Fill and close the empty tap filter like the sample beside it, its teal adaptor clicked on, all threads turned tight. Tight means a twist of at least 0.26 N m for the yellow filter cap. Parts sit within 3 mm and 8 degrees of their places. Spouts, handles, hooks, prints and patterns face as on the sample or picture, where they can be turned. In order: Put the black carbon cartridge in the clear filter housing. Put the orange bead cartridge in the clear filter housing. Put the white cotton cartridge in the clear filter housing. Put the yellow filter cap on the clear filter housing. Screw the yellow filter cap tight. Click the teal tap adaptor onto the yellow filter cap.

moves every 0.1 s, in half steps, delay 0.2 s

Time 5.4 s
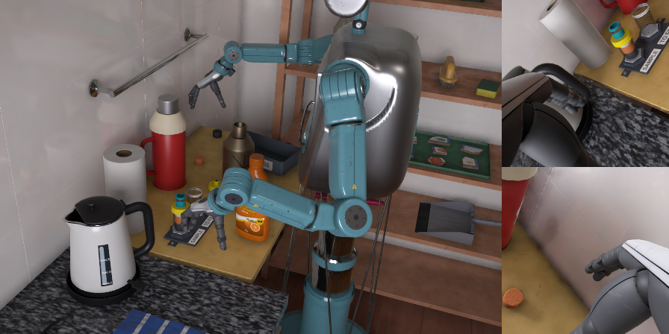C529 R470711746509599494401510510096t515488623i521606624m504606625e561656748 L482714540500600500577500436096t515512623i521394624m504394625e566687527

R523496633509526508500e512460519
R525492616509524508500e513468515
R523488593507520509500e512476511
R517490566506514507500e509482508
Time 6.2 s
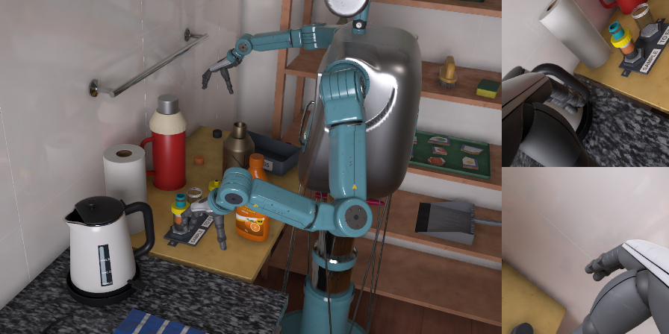C529 R477710786500600500407500537096t515488623i521606624m504606625e565643754 L482714540500600500577500436096t515512623i521394624m504394625e566687527

R500500500500502500500
hold
R500506500500500500500e502512499 L500506500e502502491
R500520500e501534498 L500518500e505504480
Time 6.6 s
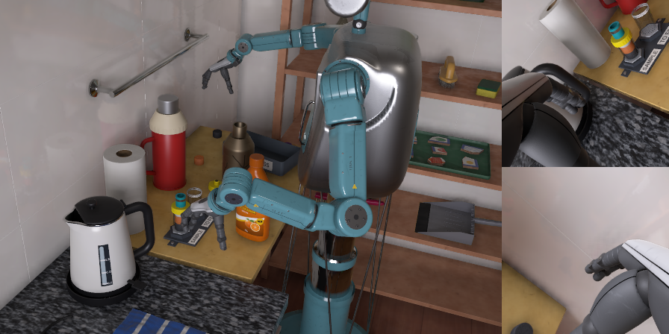C529 R477710786500600500407500538096t515488623i521606624m504606625e565643754 L482714540500600500577500436096t515512623i521394624m504394625e566687527

R499536498e503554497 L500534500e507514475
R498546501e501564498 L500546500e508522477
R500556500e501570496 L500556500e507526481
R500550500e501562498 L500550500500500500500e504526484
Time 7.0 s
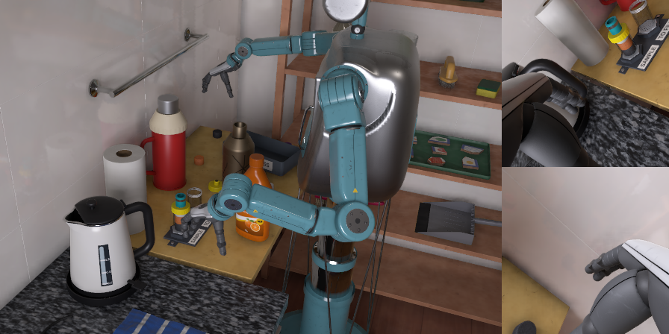C529 R477714786500600500407500537096t515488623i521606624m504606625e565649754 L482718540500600500577500436096t515512623i521394624m504394625e567688524

R500544500e502552499 L500542500e502528487
R500540500e501550502 L500538500e501530489
R500540500e502550501 L500540500e501530489
R500542500e501552502 L500542500e502530491
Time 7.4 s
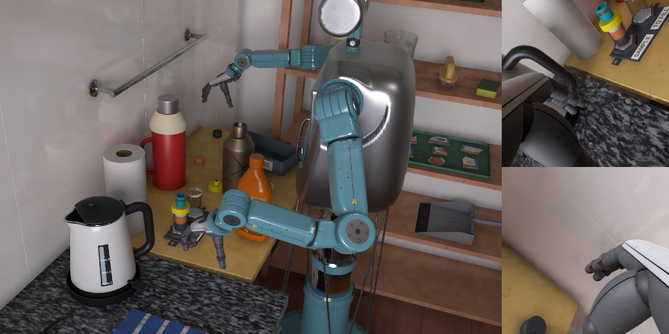C529 R477726786500600500407500537096t515488623i521606624m504606625e566662754 L482729540500600500577500436096t515512623i521394624m504394625e568694520

R500542500e501552502 L500542500e502528491
R500540500e501550502 L500538500e501528489
R500538500e502552501 L500538500e501526489
R500534500e502552501 L500534500e501524487
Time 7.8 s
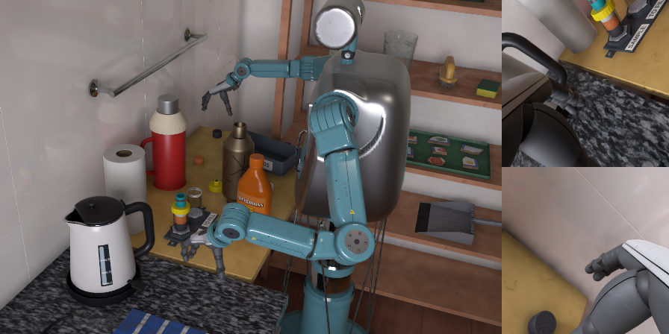C529 R477735786500600500407500537096t515488623i521606624m504606625e566673754 L482738540500600500577500436096t515512623i521394624m504394625e569700518

R500522500e505546503 L500524500e500520485
Re504528501 Le501506487
hold
hold
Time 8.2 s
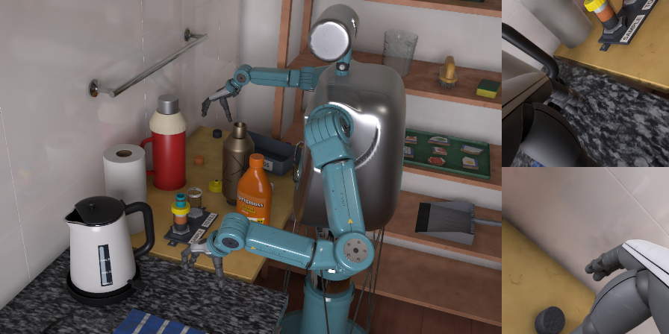C529 R477741786500600500407500537096t515488623i521606624m504606625e567684754 L482744540500600500577500436096t515512623i521394624m504394625e569705516

hold
hold
hold
R500510500500494500500t500506501i500494501m500494500
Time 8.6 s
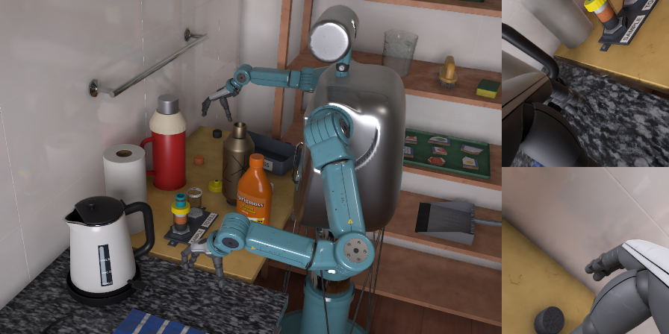C529 R477740786500600500407500537096t515488623i521606624m504606625e567685754 L482744540500600500577500436096t515512623i521394624m504394625e569704515

R502522499500488500500t500511501i500489501m500488500
R502540499500484500500t500511501i500488501m500488500
R500552500500482500500t500512500i500488500m500488500
R500552500500486500500t500512500i500489500m500488500
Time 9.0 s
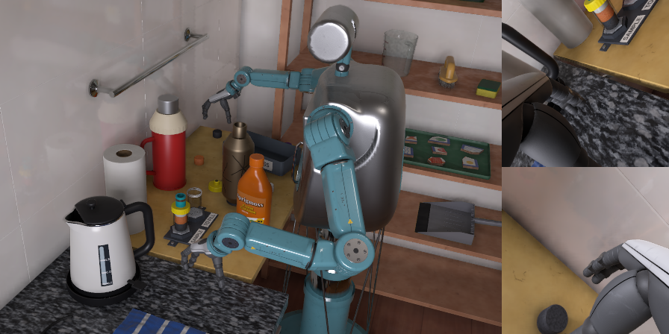C529 R477744786500600500405500532086t515496624i521597626m504598625e567686754 L482744540500600500577500436096t515512623i521394624m504394625e569705515

R500546500500492500500t500512500i500489500m500488500
R500538500500496500500t500505500i500498500m500498500
R500530500t501518498i500490499m500495499
R500520500t500503500i500497500m500497500
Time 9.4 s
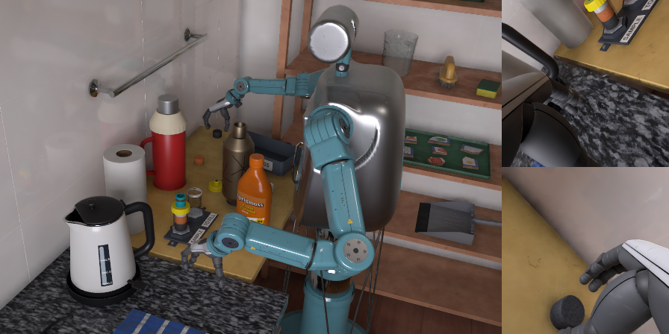C529 R477754786500600500403500524059t515510624i521583626m504584625e563690751 L482744540500600500577500436096t515512623i521394624m504394625e569705515

R500514500t500509499i500492499m500494499
R500508500t499495500i500502500m500499500
Rt500496500
R500500500
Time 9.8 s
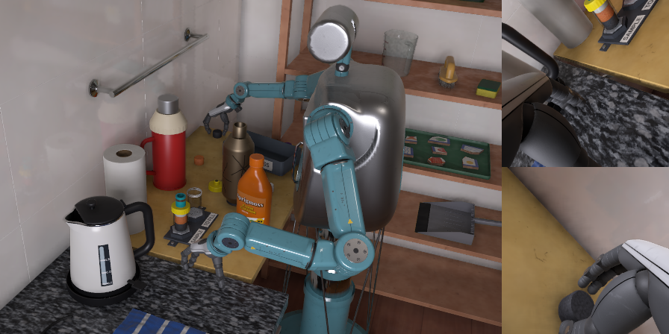C529 R477758786500600500403500523047t515518624i521578625m504580625e561691749 L482744540500600500577500436096t515512623i521394624m504394625e569705515

hold
hold
hold
Re500486508
Re499476513
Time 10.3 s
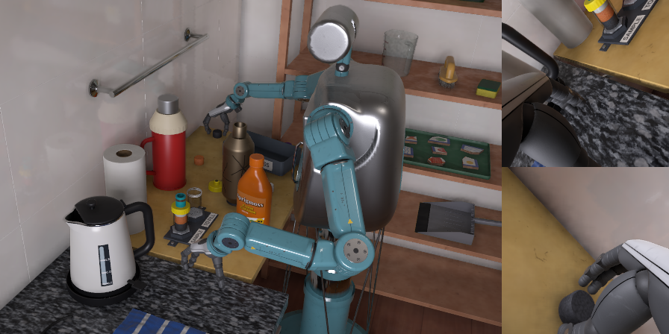C529 R477758786500600500403500523051t515514624i521580625m504580625e561692749 L482744540500600500577500436096t515512623i521394624m504394625e569705515

Re499476513
Re497478511
Re497478511
Re496480509
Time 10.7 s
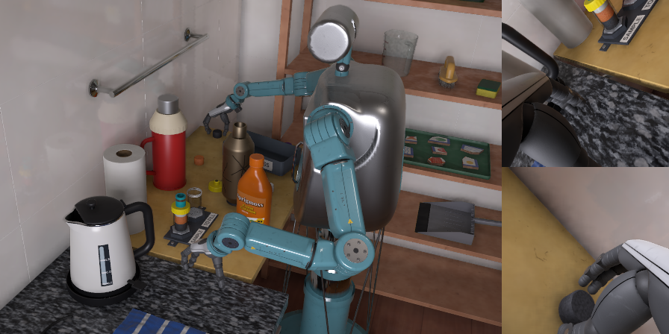C529 R477758786500600500403500523051t515514624i521580625m504580625e561688751 L482744540500600500577500436096t515512623i521394624m504394625e569704515

Re496480507
hold
hold
hold
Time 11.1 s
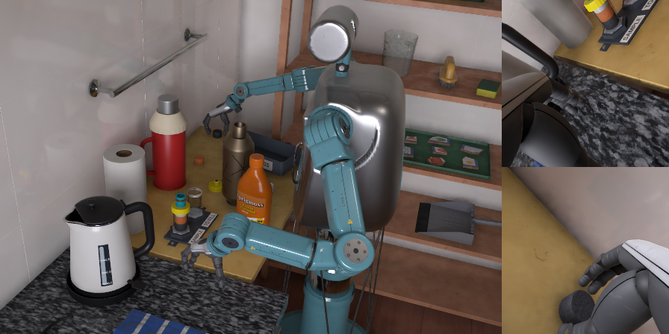C529 R477758786500600500403500523051t515514624i521580625m504580625e560683753 L482744540500600500577500436096t515512623i521394624m504394625e569705515

Rt500505500i500496500m500496500
Ri500495500
Rt500505500i500495500m500496500
Rt500504500i500495500m500496500
Rt500503500i500496500m500496500
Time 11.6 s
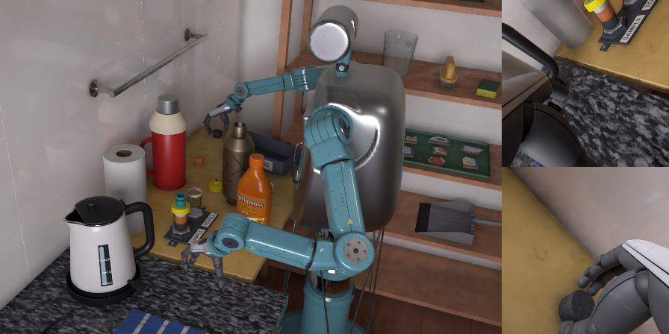C529 R477758786500600500403500523044t515518624i521576625m504577625e560683753 L482744540500600500577500436096t515512623i521394624m504394625e569705515

Rt500503500i500496500m500496500
Rt500503500i500496500m500496500
Rt500503500i500496500m500496500
Rt500499500i500496500m500496500
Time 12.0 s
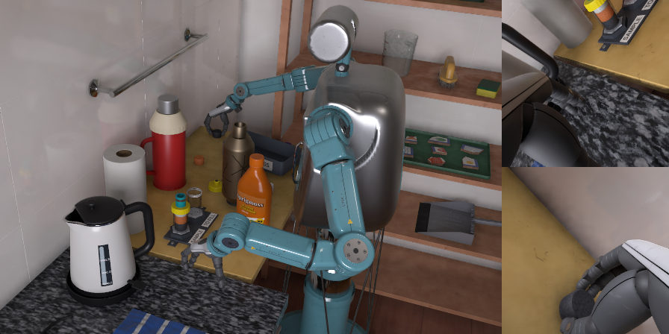C529 R477758786500600500403500523036t516521624i521571625m504572625e560683753 L482744540500600500577500436096t515512623i521394624m504394625e569705515

Rt500501500i500499500m500501500
Rt500508499i500497499m500500499
Rt501514497i500494498m500498499
R499494496500496500500t501515497i500492498m500496499
R499478482500484500500t501510499i500493499
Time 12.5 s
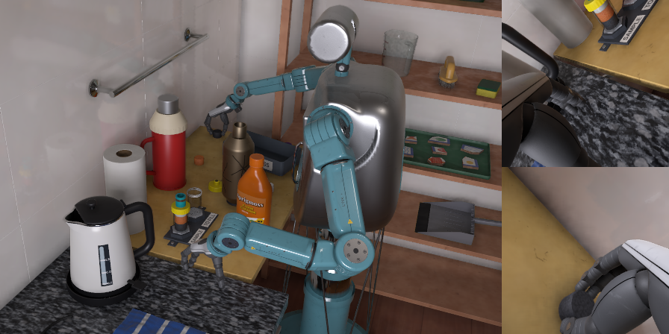C529 R477758786500600500403500523034t515522624i521569625m504571625e560683753 L482744540500600500577500436096t515512623i521394624m504394625e569705515

R497460459500472500500t500508499
R494450429500460500500
R492448400500452500500t501510498
R491450382500450500500t501511497i499493498e516474514
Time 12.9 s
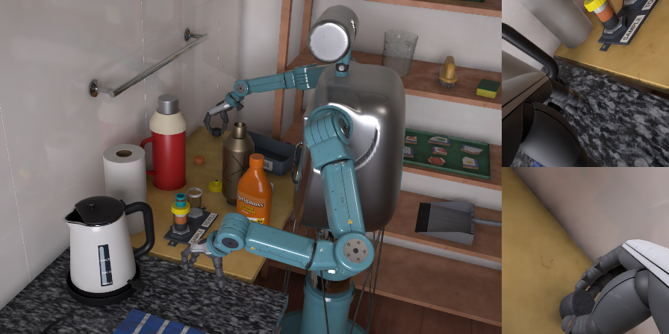C529 R477754782500600500401500513032t515523624i522569625m504571625e563681754 L482744540500600500577500436096t515512623i521394624m504394625e569705515

R491452374500450500500t501513497i499492498m500496499
R492456369498450499500
R494458369498450499500
R493462367498448499500
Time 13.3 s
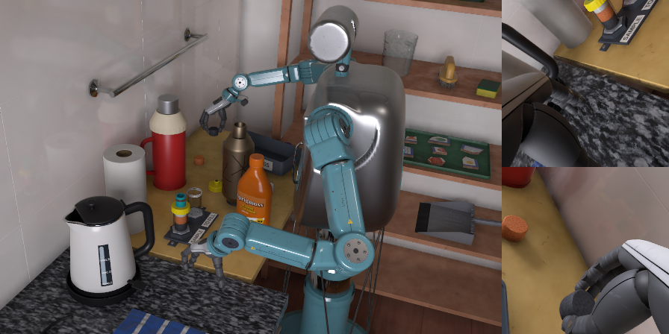C529 R475743759500600501403500478031t515523624i521568625m504570625e566676757 L482744540500600500577500436096t515512623i521394624m504394625e569705515

R495462366498448501500
R497464366498448501500e461500486
R499466367500448500500e453498482
R502470368499448498500
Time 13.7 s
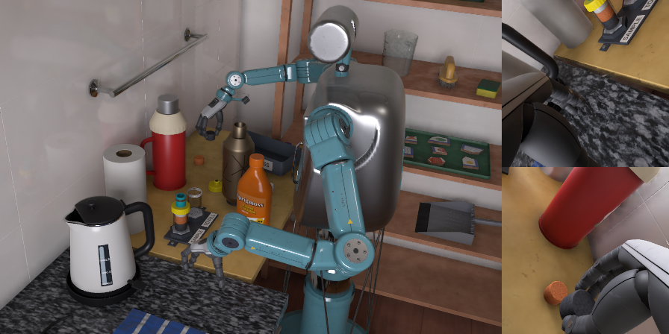C529 R474735731500600500417500444031t515524624i521568625m504570625e562676756 L482744540500600500577500436096t515512623i521394624m504394625e569705515

R503474366499450498500
R501476365500450500500
R499480365498452501500
R495484366498454499500e420504440
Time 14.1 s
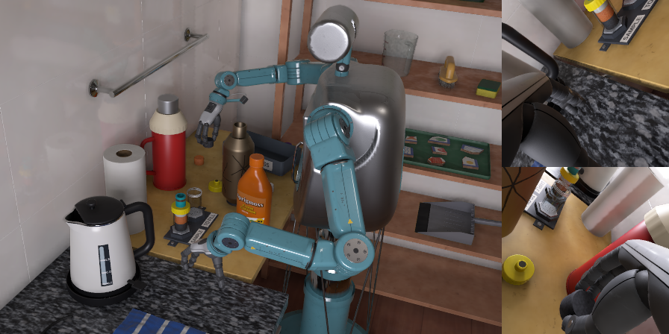C529 R474728703500600500444500417031t515524624i521568625m504570625e551677751 L482744540500600500577500436096t515512623i521394624m504394625e569705515

R491486365499456498500e417500428
R486488365500456500500e417500415
R486492365498456501500e420502402
R482494366498456501500e425498390
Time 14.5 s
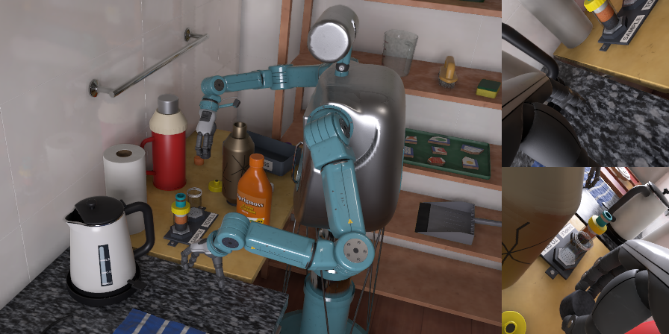C529 R473725678500600500472500404031t515524624i521568625m504570625e534678738 L482744540500600500577500436096t515512623i521394624m504394625e569705515

R483498374500458500500
R483502390501460502500
R486504416501466502500
R492508450500474500500
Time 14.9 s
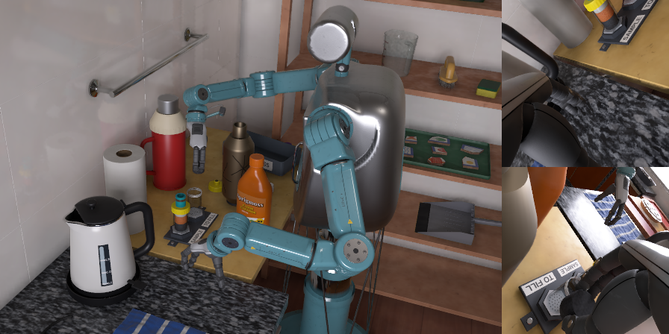C529 R470724646501600500508500400031t515524624i521568625m504570625e518678716 L482744540500600500577500436096t515512623i521394624m504394625e569705515

R497508476500482500500t502513497
hold
hold
Rt501509498i500494498m500497499
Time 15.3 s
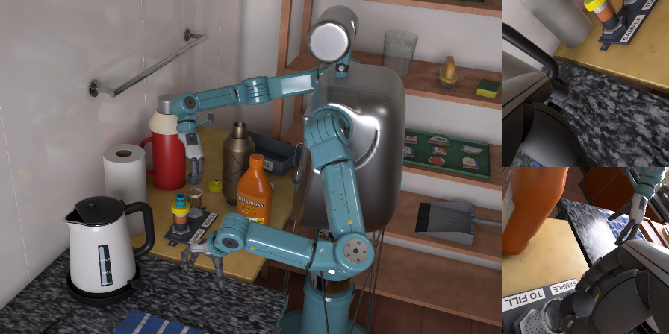C529 R468725634500600500528500404031t515524624i521568625m504570625e513677699 L482744540500600500577500436096t515512623i521394624m504394625e569705515

hold
R500502500m500497500
R500510500i499494499
R502522501
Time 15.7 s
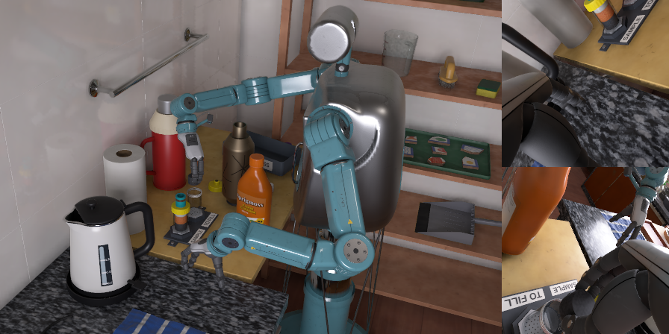C529 R468725634500600500529500404031t516523624i521569625m504570625e513677699 L482744540500600500577500436096t515512623i521394624m504394625e569705515

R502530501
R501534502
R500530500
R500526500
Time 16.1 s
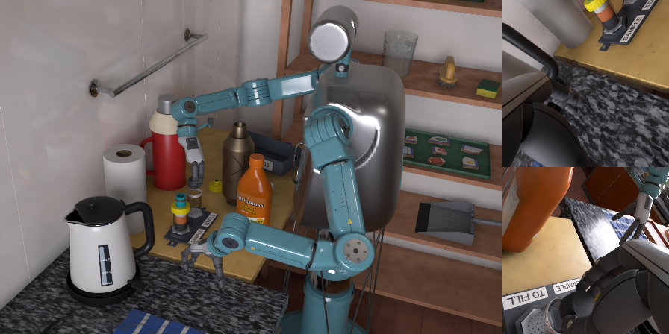C529 R468729634500600500529500404032t516523624i521569625m504571625e514679699 L482744540500600500577500436096t515512623i521394624m504394625e569705515

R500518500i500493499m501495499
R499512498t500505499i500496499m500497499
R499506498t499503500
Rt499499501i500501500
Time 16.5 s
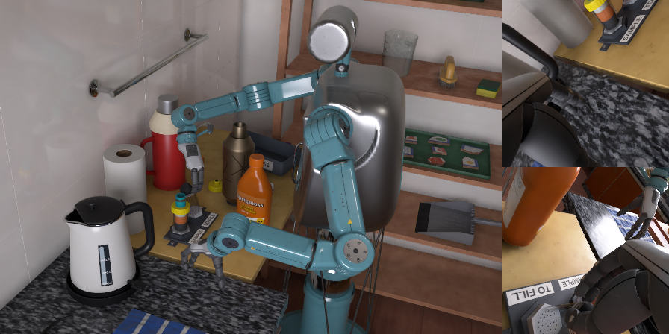C529 R468734634500600500529500404019t517532622i520563624m504568625e515681697 L482744540500600500577500436096t515512623i521394624m504394625e569705515

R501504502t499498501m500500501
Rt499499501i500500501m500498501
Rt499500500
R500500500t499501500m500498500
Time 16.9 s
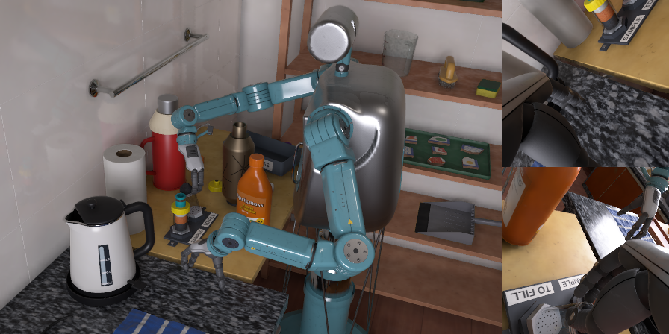C529 R468735634500600500529500404017t516533623i521562624m504566624e515682697 L482744540500600500577500436096t515512623i521394624m504394625e569705515

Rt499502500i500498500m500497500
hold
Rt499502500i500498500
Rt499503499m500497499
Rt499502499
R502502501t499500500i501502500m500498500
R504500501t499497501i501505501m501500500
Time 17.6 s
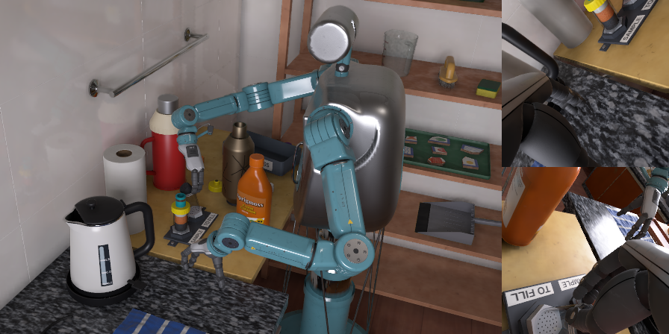C529 R468735634500600500529500404015t516533624i520559624m504565625e515681697 L482744540500600500577500436096t515512623i521394624m504394625e569705515

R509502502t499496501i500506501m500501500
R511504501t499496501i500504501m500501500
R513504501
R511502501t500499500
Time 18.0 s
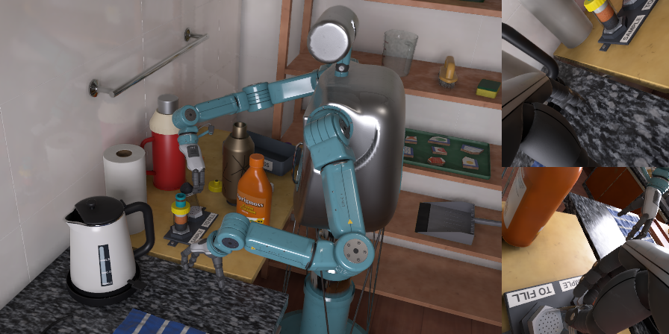C529 R469735634500600500529500404018t516531624i521563625m504564625e515682698 L482744540500600500577500436096t515512623i521394624m504394625e569705515

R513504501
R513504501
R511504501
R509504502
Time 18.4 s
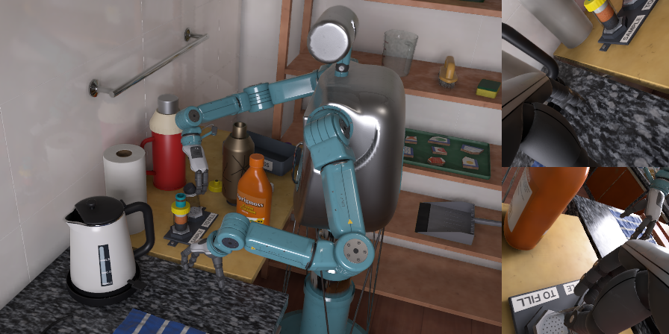C529 R472736634500600500529500404021t515529624i521565626m504565625e516683701 L482744540500600500577500436096t515512623i521394624m504394625e569705515

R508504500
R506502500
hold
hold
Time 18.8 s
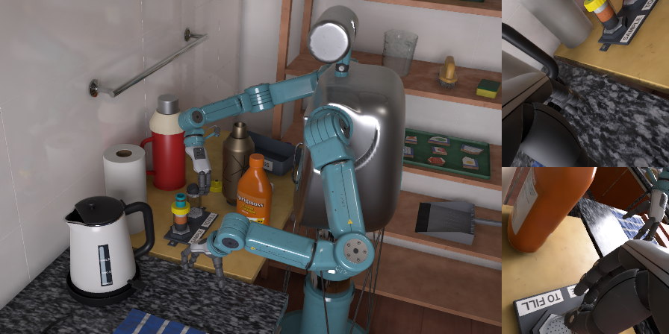C529 R474736634500600500529500404021t515529624i521565626m504565625e517684702 L482744540500600500577500436096t515512623i521394624m504394625e569705515

hold
R500498500t500494500i500506500m500505500
R500496500t500489500i500511500m500511500
R498494499t500487500i500513500m500513500
R496494499
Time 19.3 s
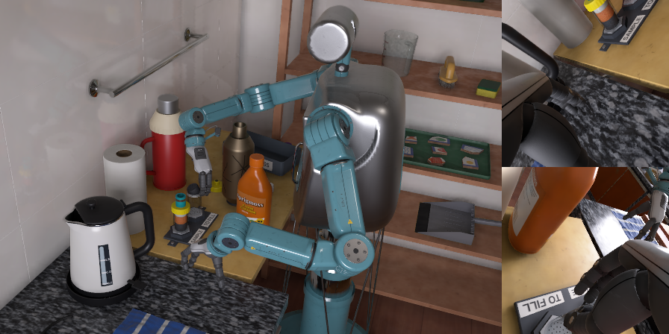C529 R474736634500600500529500404027t515526624i521568626m504568625e517684703 L482744540500600500577500436096t515512623i521394624m504394625e569705515

R489494499499500498500m500505500
R485496498501498496500
R480498497503498495500t500499500i500501500
R479500498
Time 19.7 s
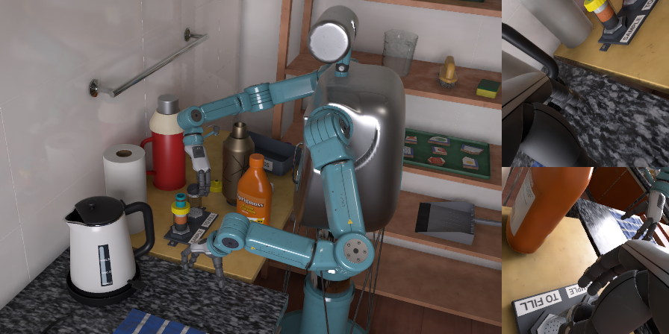C529 R473735634501600500529500404049t515515624i521579626m504579625e516684702 L482744540500600500577500436096t515512623i521394624m504394625e569705515

R479500498501500498500
R480500497501498496500e491480467
R485500498e488478472
R489498499501500498500e493484481
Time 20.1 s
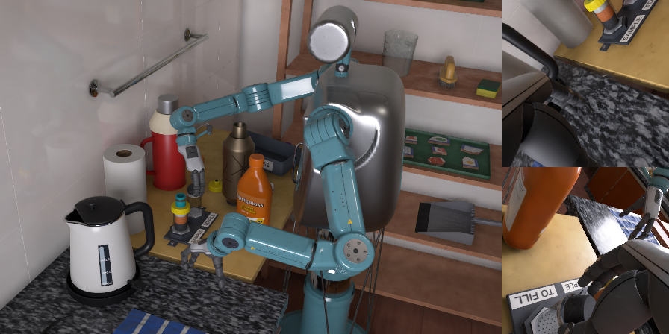C529 R469735634504600501530500404050t515515624i521579626m504579625e514681695 L482744540500600500577500436096t515512623i521394624m504394625e569705515

Re497492490
hold
hold
hold
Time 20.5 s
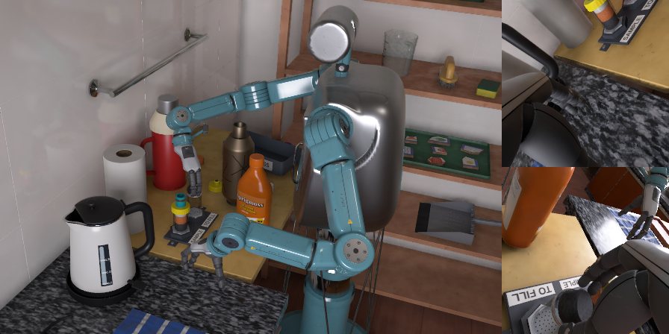C529 R467735633506600502530500405050t515515624i521579626m504579625e513678691 L482744540500600500577500436096t515512623i521394624m504394625e569705515

R500502500t500505500i500495500m500495500
R500504500
Rt500505500i500494500m500495500
Rt500504500i500494500m500495500
Rt500504500i500494500m500495500
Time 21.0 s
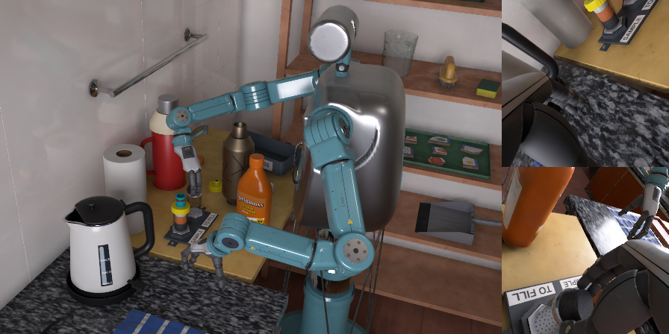C529 R467735633506600502530500405042t515518624i521575626m504575625e513678691 L482744540500600500577500436096t515512623i521394624m504394625e569705515

Rt500504500i500494500m500495500
Rt500499500i500498500m500495500
Rt500501500i500497499m501500500
Rt500507499i500495499m500500499
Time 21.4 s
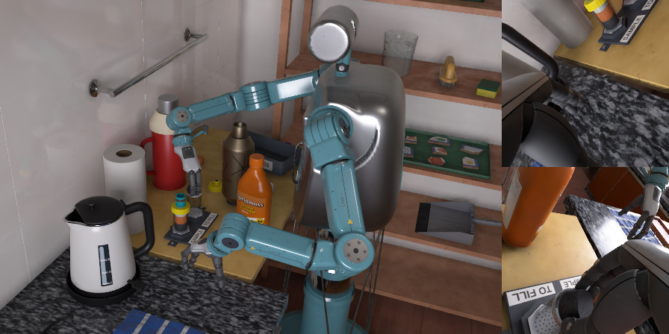C529 R467735633506600502530500405034t515521625i521569626m504570625e513678691 L482744540500600500577500436096t515512623i521394624m504394625e569705515

Rt501513497i500493498m500499499
Rt501515497i499491498m500496499
hold
R500498500499498502500i499490498m500495499e498494509
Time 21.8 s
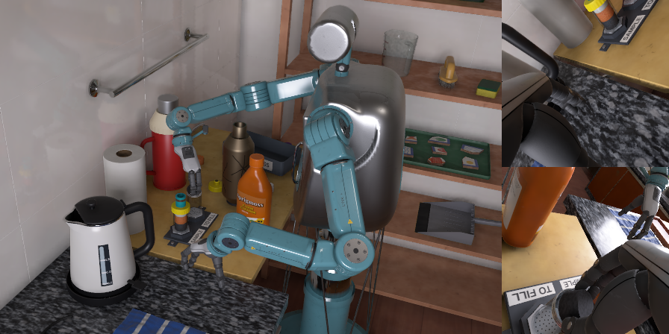C529 R467735633506600502530500405032t515522624i522569626m504570625e513678691 L482744540500600500577500436096t515512623i521394624m504394625e569705515

R501496502494494508500e498494521
R503494503489490513500
R505494505487486518500
R505494505486484523500
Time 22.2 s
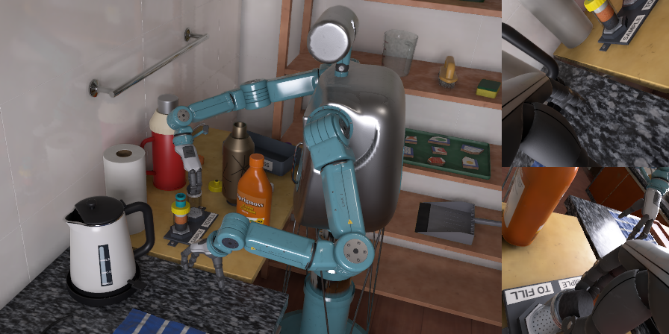C529 R467735634502600499533499406032t515522624i521568626m504569625e513677693 L482744540500600500577500436096t515512623i521394624m504394625e569705515

R505494505484482525500e511508547
R507494504484482525500
R507496504484482523500
R505496503487482520500
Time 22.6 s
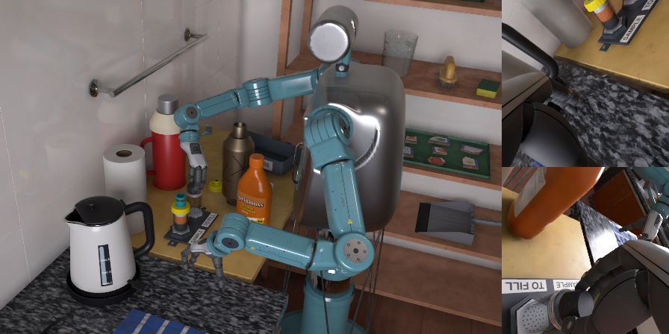C529 R467733634486598488544496411032t515522624i521568626m504569625e515679702 L482744540500600500577500436096t515512623i521394624m504394625e569705515

R503496503491486519500
R502498501492490515500
R505500503495492510500
hold
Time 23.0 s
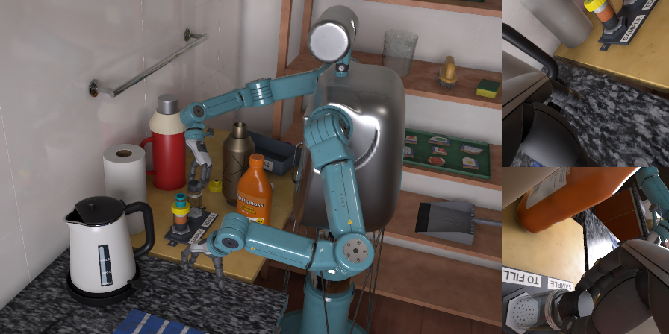C529 R468732634473594477555496417032t515522624i521568626m504569625e517682709 L482744540500600500577500436096t515512623i521394624m504394625e569705515

hold
R498500501500500500500
hold
hold
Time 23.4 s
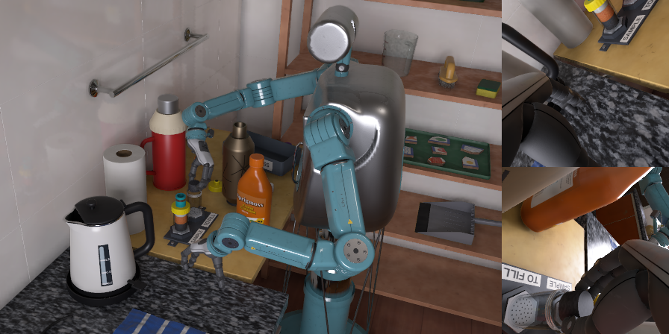C529 R468732634471592475557496418032t515522624i521568626m504569625e518683710 L482744540500600500577500436096t515512623i521394624m504394625e569705515

R500502500
R500504500
R500508500
R500508500
R500508500
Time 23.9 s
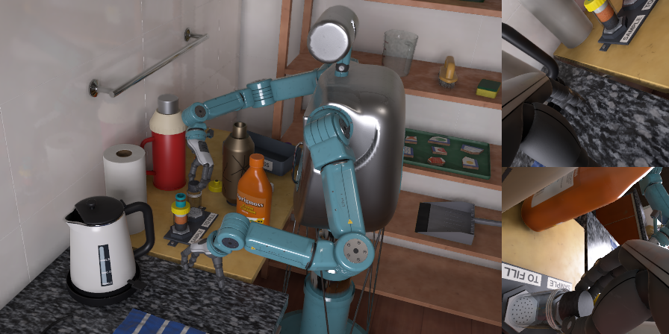C529 R468733634471592475557496418032t515522624i521568626m504569625e518683710 L482744540500600500577500436096t515512623i521394624m504394625e569705515

R500508500e501498502
R502508499
R500504500
R500502500
